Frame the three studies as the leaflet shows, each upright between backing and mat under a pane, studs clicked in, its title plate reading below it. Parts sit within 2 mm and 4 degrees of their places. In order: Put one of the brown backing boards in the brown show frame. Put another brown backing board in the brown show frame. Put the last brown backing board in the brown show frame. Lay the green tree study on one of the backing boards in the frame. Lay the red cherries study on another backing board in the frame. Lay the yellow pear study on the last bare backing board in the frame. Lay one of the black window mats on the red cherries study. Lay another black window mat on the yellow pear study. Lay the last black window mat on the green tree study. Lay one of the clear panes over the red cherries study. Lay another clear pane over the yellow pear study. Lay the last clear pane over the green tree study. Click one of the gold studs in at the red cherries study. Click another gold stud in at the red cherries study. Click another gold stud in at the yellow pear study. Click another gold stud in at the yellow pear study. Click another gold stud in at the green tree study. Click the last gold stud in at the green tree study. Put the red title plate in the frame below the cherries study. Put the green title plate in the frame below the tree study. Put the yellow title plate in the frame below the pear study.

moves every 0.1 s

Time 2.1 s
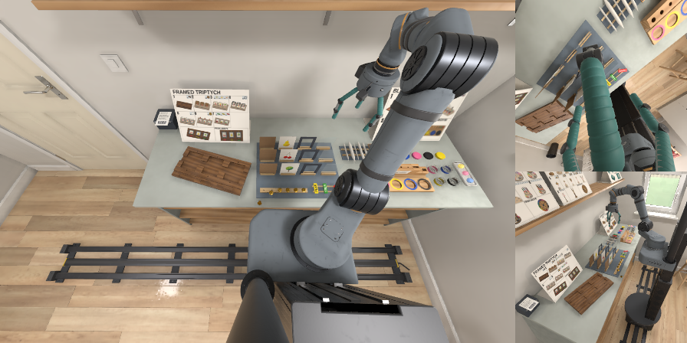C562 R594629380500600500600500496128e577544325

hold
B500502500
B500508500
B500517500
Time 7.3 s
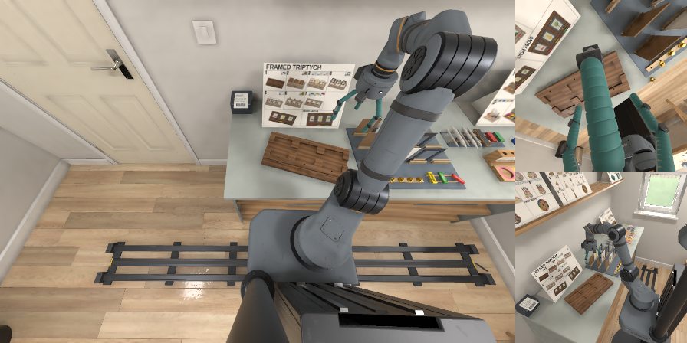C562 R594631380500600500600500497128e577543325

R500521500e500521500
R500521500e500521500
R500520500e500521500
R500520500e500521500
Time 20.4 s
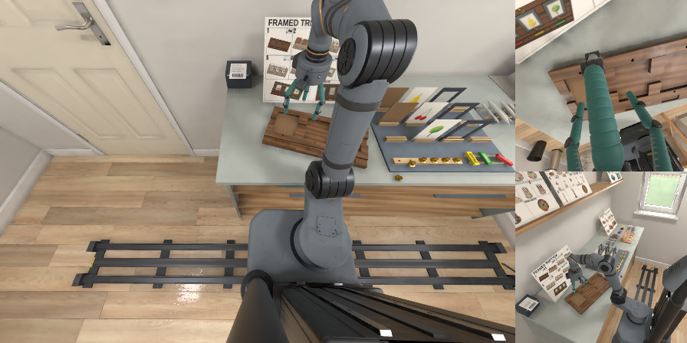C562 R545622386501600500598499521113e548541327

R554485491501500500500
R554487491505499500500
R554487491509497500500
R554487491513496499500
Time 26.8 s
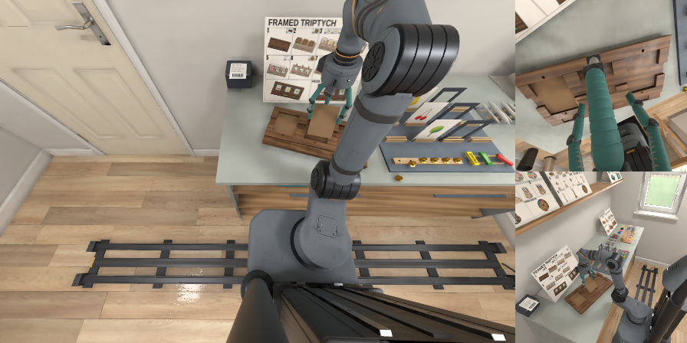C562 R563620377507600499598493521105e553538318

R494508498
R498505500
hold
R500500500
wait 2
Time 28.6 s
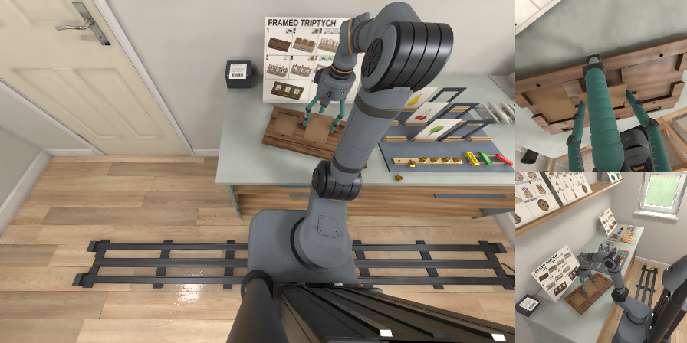C562 R562632378501600499598499522105e555539323

R500512502501500501500
R499509501
R499506500
R499505500
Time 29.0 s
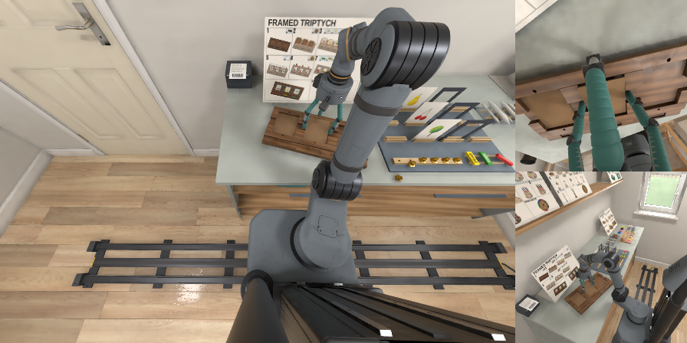C562 R562636379500600500598500522105e555540324

hold
hold
R500501500500501500508
hold
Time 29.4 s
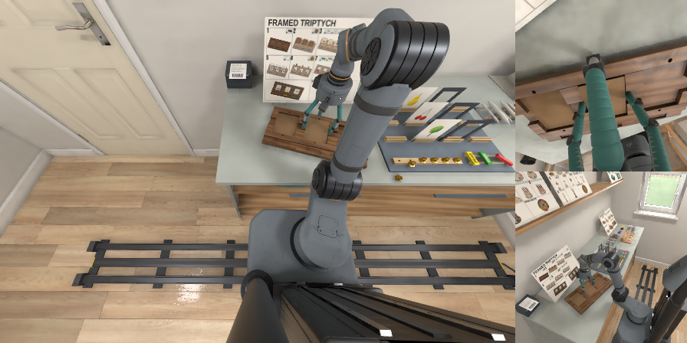C562 R562636379500600500598500522105e555540325

hold
R500500500500500499500
R500500500
hold
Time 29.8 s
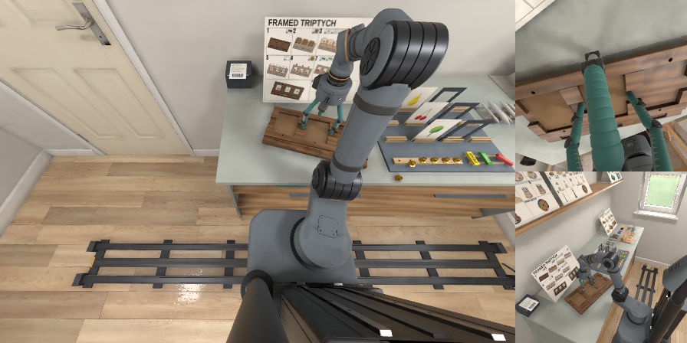C562 R562636379501600499598499522113e555540325

hold
hold
R500496500
R500492500
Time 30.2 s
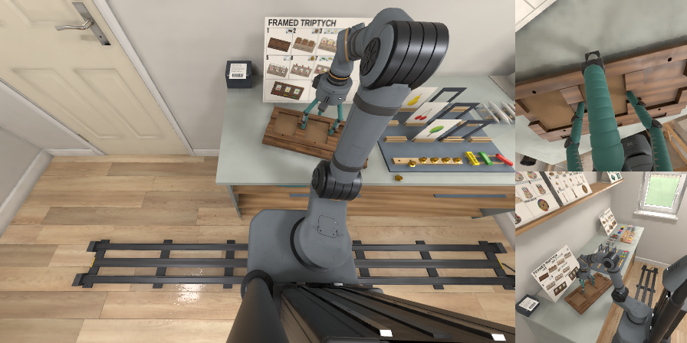C562 R562635379501600500598499522113e555540324

R500490500
R502488500
R511483503503499500500
R521478505507498500500
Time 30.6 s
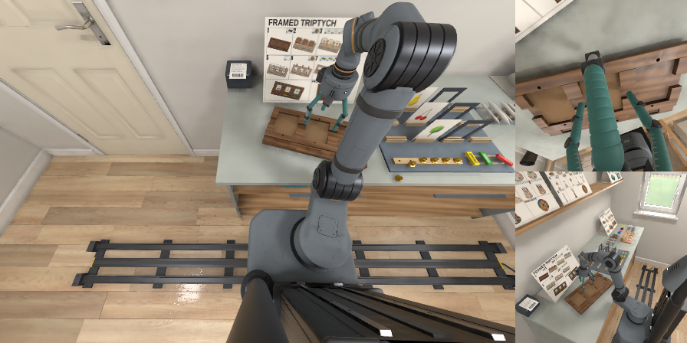C562 R565629379501600503597498523113e556539322

R534477507511497500500
R542478509513495500500
R547481510515495499500
R549483510516495499500
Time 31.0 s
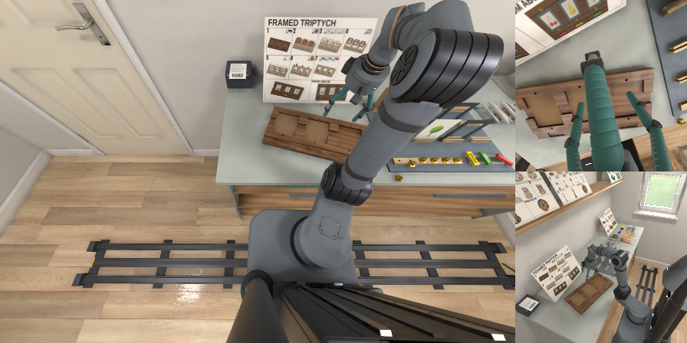C562 R580621383501598520596494528113e563538312

R547485509517495498500
R546486510517495498500
R545487510517495497500
R546488511517495497500
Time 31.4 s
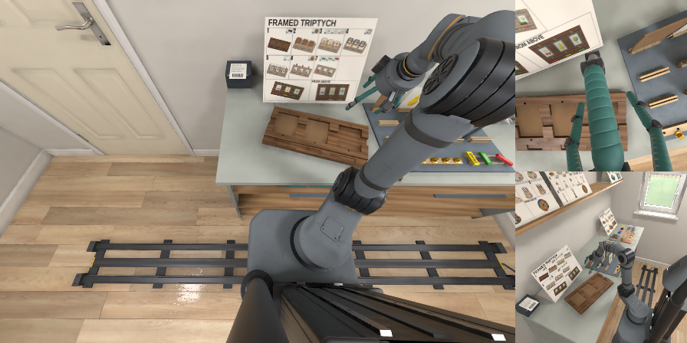C562 R603614388501589546593482533113e572537304

R545489511518495497500
R546490512518495497500
R547492512517496497500
R547494513516496497500
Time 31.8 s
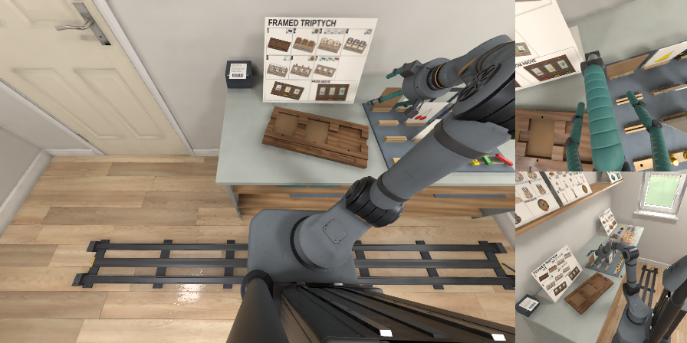C562 R623611392501575566589470533113e584538300

R540497514514497497500
R533499514511498497500
R522501513508499498500
R514503512505499499500
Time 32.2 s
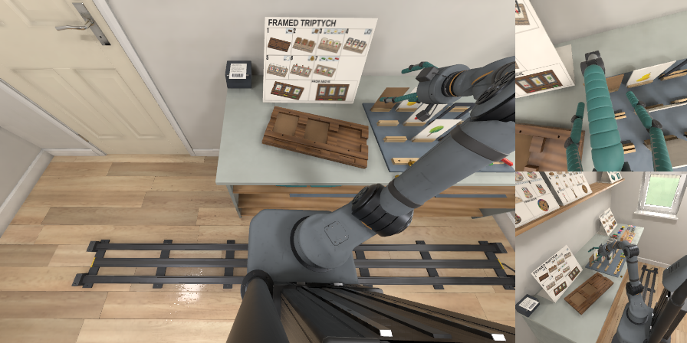C562 R635610397501566575587463532113e595542301

R506503508503500500500
R501502504502500500500
hold
hold
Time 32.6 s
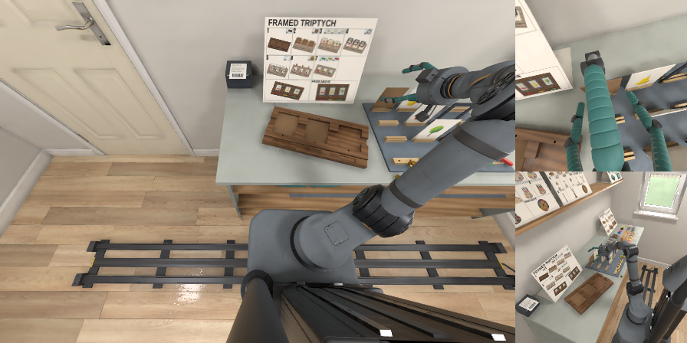C562 R637611399501564577587462531113e598543303

R499500501
hold
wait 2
R500506508499500500500
R500511515
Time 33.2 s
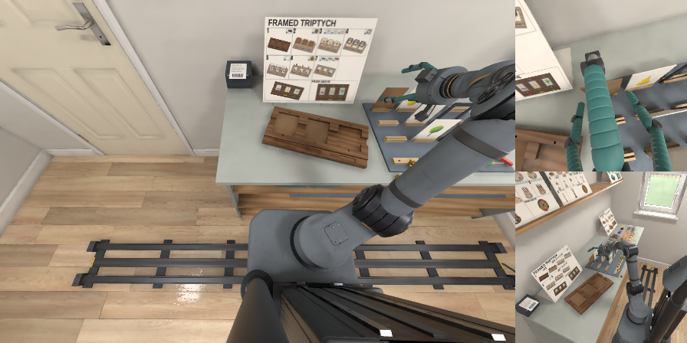C562 R637612400501565576587462531113e598543304

R499513516499500500500
R500510512
R500507508
R501506507
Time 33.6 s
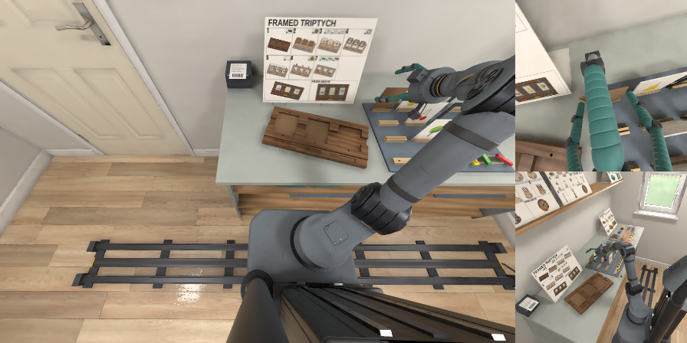C562 R637617405501565576587462532113e600545309

hold
R500501502
hold
hold
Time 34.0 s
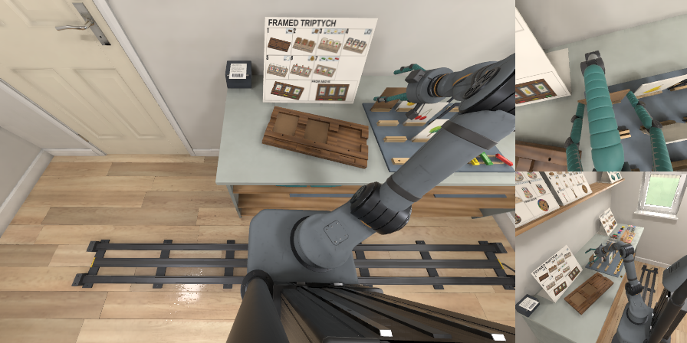C562 R637618407501565576587462531113e600546310

R500500500500500500489
hold
hold
hold
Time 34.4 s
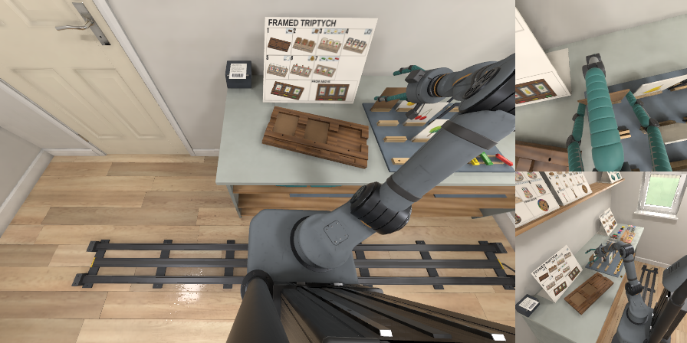C562 R637618407501565576587462531106e600546310

hold
hold
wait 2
R500495500
R500489500
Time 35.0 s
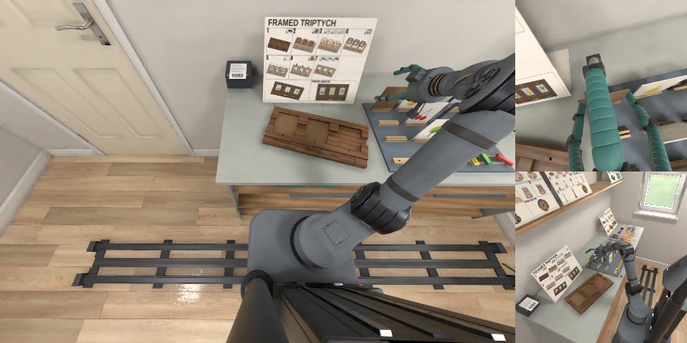C562 R637617407501565576587462531105e600546310

R500483500
R499480499499500500500
R493475495496501501500
R485473489491502502500
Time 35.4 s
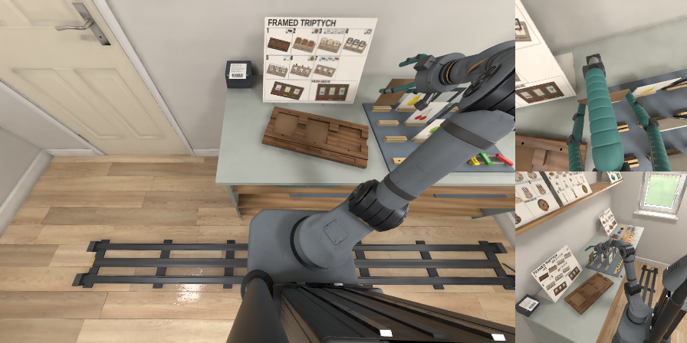C562 R636608406501567574587463532105e596544309

R475478480486504502500
R468486473483505502500
R465494469482506502500
R467500469481506502500
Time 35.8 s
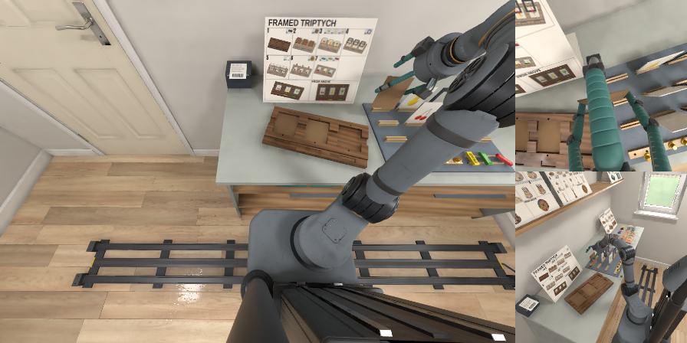C562 R622601394504583555591474532105e585539306

R467505470480506503500
R467509471480507502500
R467512470480507501500
R466514470480506501500
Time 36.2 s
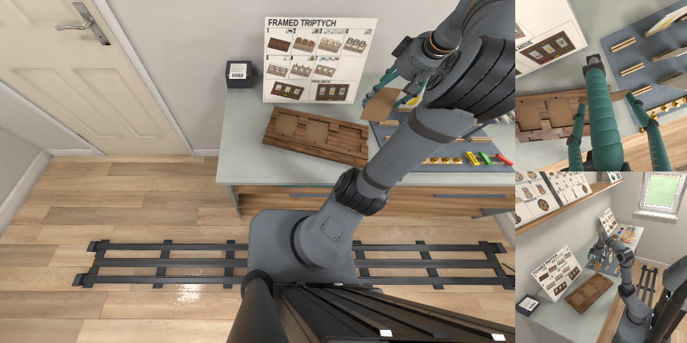C562 R610604383506594534594484529105e575538307

R466519469480506501500
R467523469481506501500
R471525473484505501500
R477526479487504501500
